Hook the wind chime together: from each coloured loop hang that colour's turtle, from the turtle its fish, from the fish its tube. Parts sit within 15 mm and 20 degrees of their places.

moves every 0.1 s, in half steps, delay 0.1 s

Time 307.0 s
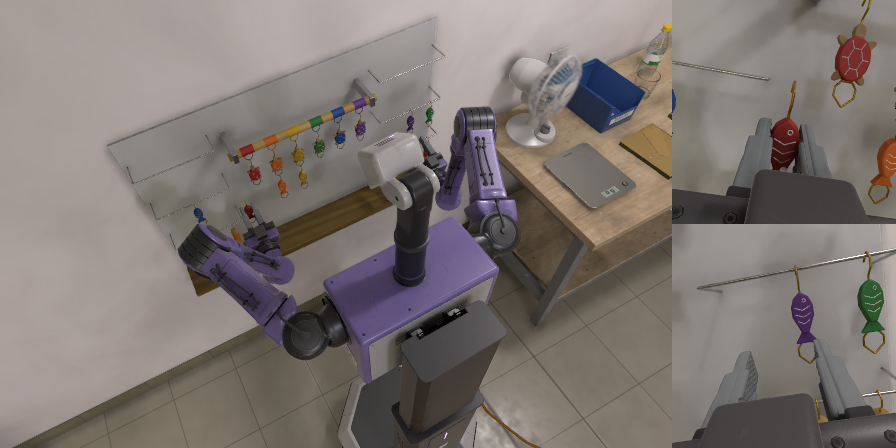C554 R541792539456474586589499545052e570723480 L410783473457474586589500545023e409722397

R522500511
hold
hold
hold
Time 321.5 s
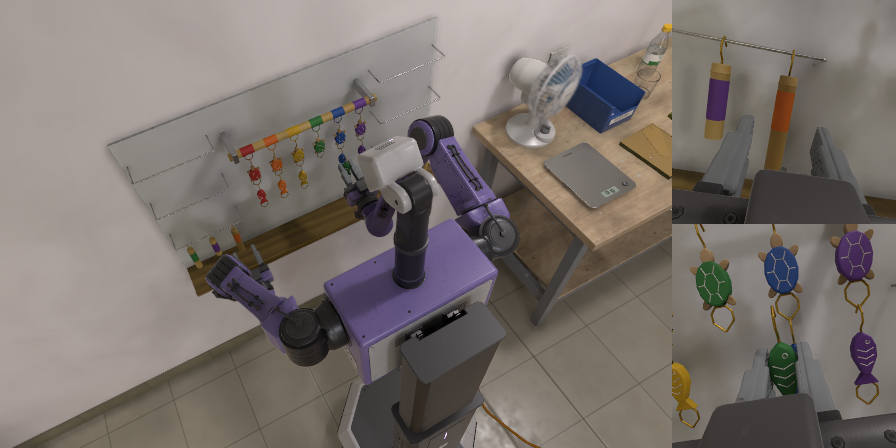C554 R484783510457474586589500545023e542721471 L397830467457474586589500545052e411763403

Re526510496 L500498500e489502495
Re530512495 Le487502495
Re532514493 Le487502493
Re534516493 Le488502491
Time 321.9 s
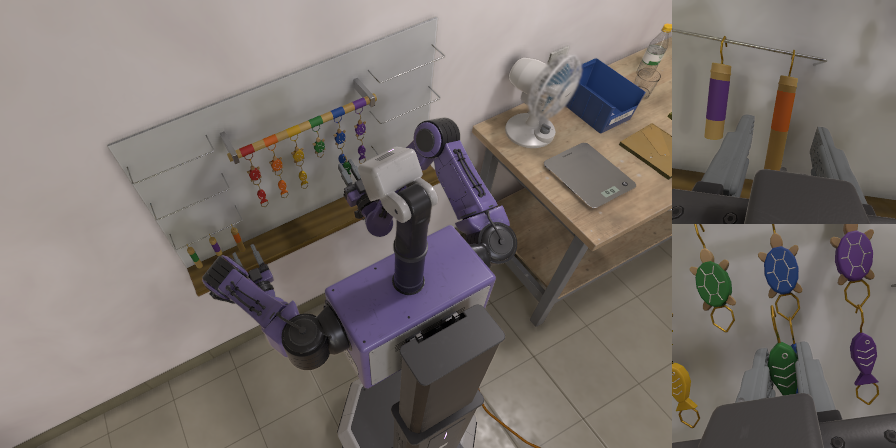C554 R484783510457474586589500545023e546722470 L397830467457474586589500545052e409763402

Re534518493 Le490504491
Re534520493 Le490504490
Re535520492 Le492504490
R500500500e533522491 Le492506488
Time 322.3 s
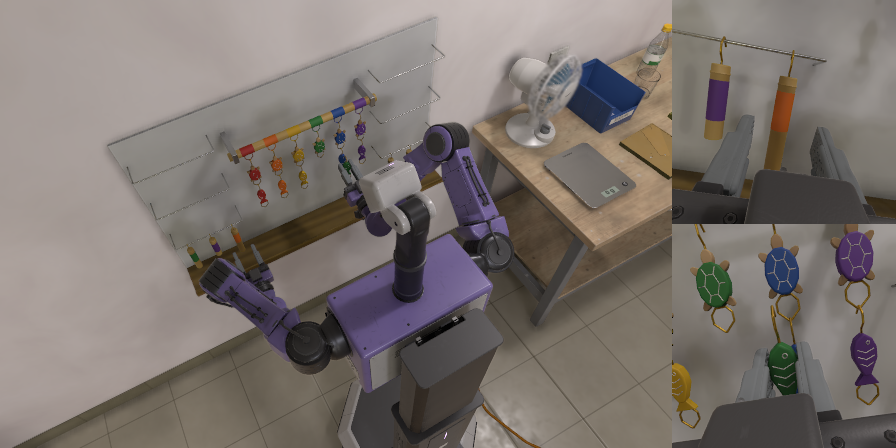C554 R484783510457474586589500545023e552726469 L397830467457474586589500545052e407764400

Re528520492 Le494504488
Re526518494 Le494504488
Re520514494 L500500500e496504491
R500502500
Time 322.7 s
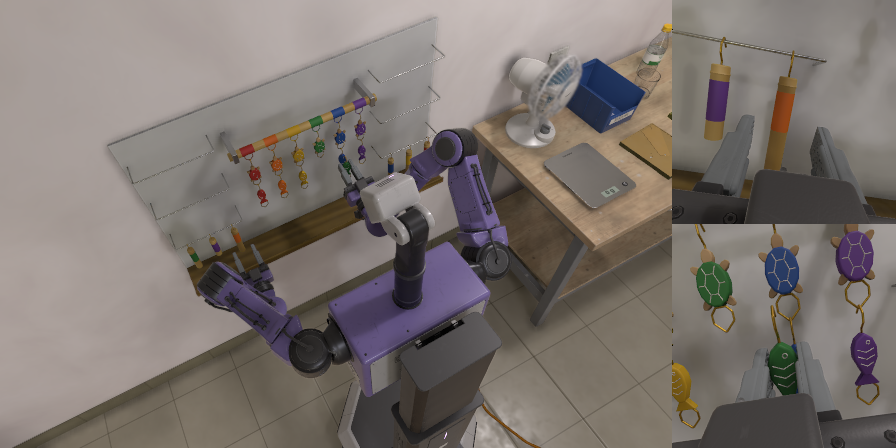C554 R484782510457474586589500545023e557729468 L397830467457474586589500545052e405764398

Re509508498 L500502500e498504498
hold
hold
hold
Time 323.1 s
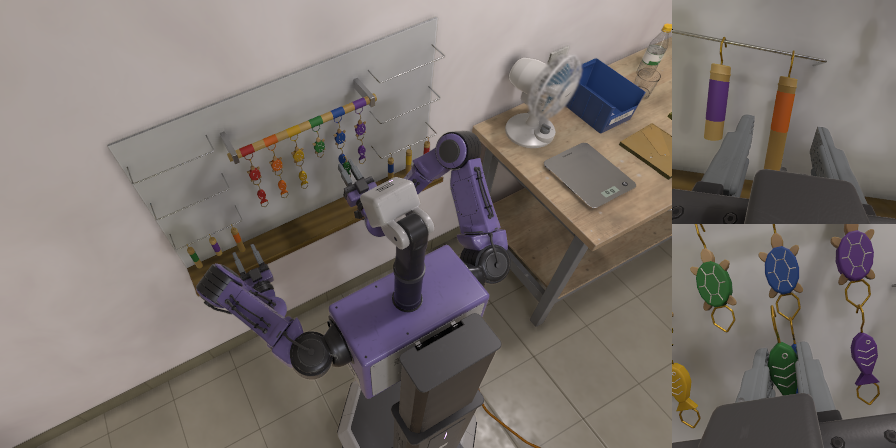C554 R484783510457474586589500545023e559731467 L397830467457474586589500545052e405765398

hold
R491502496 L496496507
R478502489 L492492519
R457502482 L481484537
R439500478 L474480550
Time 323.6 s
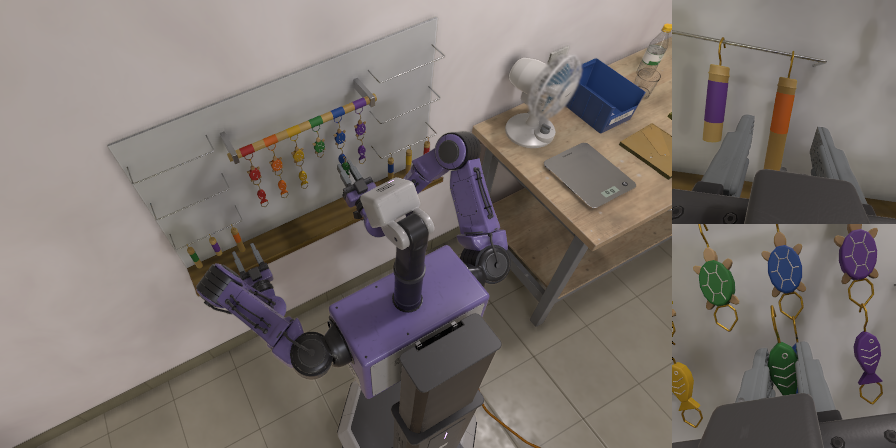C554 R482783510457474586589500545023e558731467 L396830468457474586589500545052e405765398

R431500486 L471478557
R434500499498500500500 L473480555
R449500515 L477486546
R465500527 L484490535500500500477
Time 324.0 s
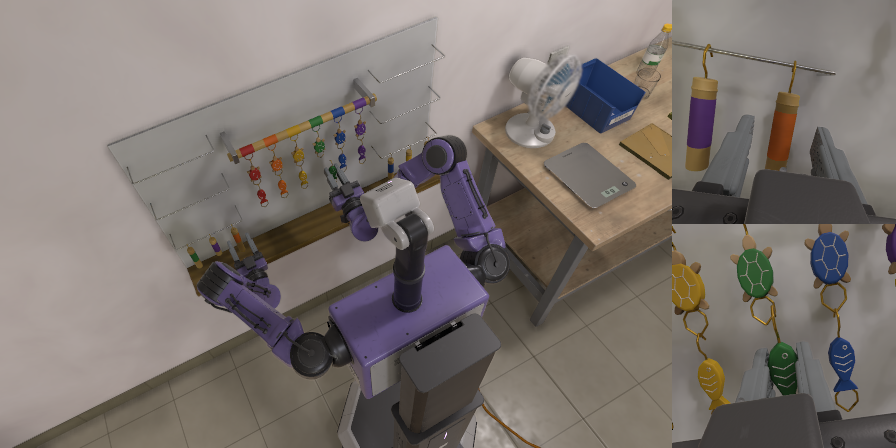C554 R471783507457474587590500544023e550734466 L391826477457474586589500545052e406763398

R478500534 L491494521
R484502535e505522515 L496496509500500500476
R488508526
R492514517
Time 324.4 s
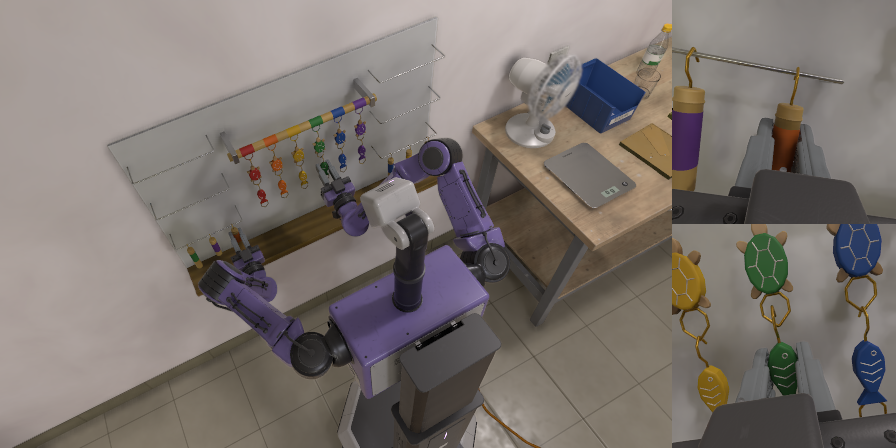C554 R466783513457474587590500544023e548737468 L389825482457474586589500545021e407764399

R496518507
R500518502 L500500500498500500495
R500514500 L500494498
R500506500500500500529 L503488497
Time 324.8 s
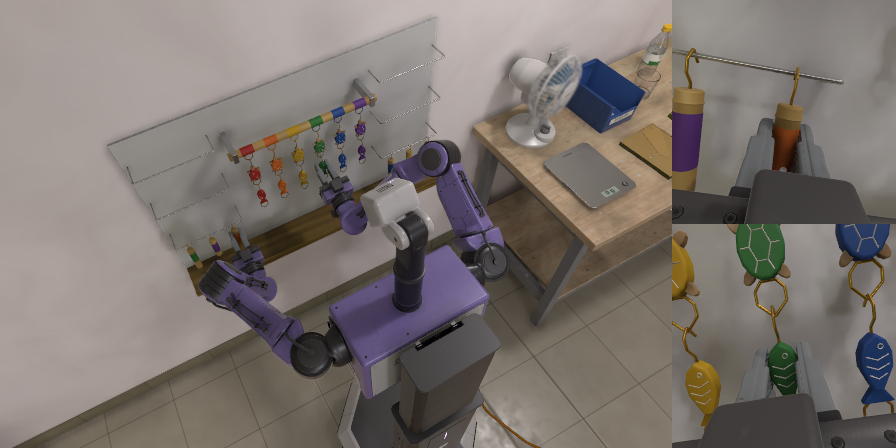C554 R465786515457475587589500545023e547740470 L389825482457474586589500545021e407763399

L504484491
R502500498 L507482485
R507502489 L514486474
R514502476 L519492463
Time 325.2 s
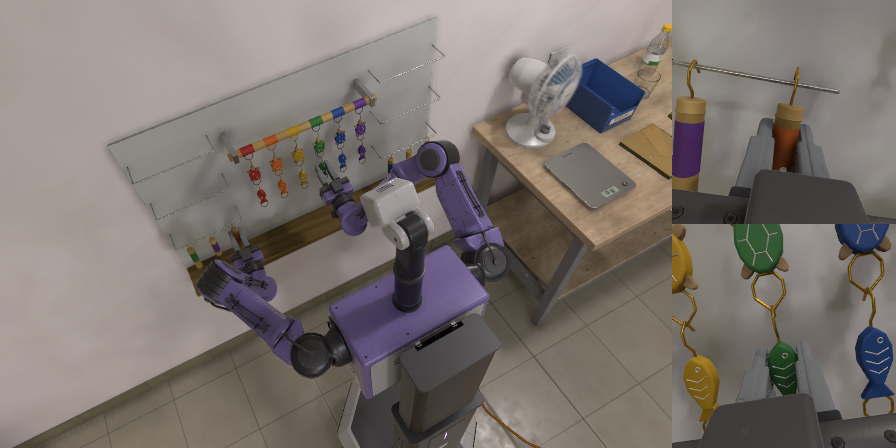C554 R465786515457474586589500545023e547740470 L390823481457475586589500545021e406761398

R522502458 L527496455502500500500
R532502448 L534496450e492492488
R547514455 L544494459
R561530477e505490497 L551490473
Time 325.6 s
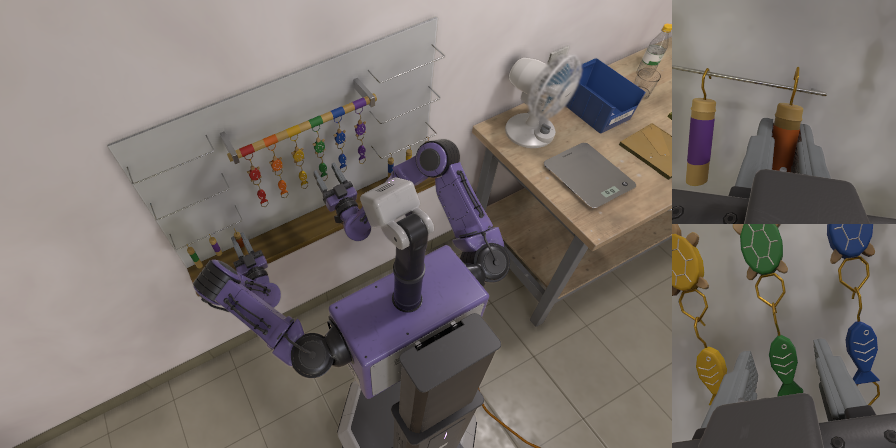C554 R468787509457475586589500545052e547737467 L394822473457475586589500545021e405758396

R578550510e512506509 L564484496
R590564535e516518518 L575480515
R598572547e514524520 L579476530
R601576550e515532524 L580474537
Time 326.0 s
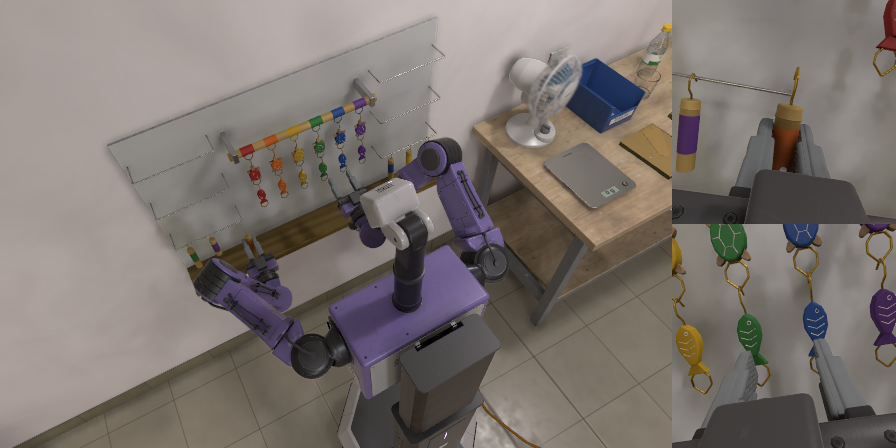C554 R480794508457475586589500545052e548737468 L405819471457474586589500545021e407757397

R601578552e515538526 L576476536
R601578552e514542528 L570478534
R601578554e514548528 L559482530
R603576552e516552528 L548484525
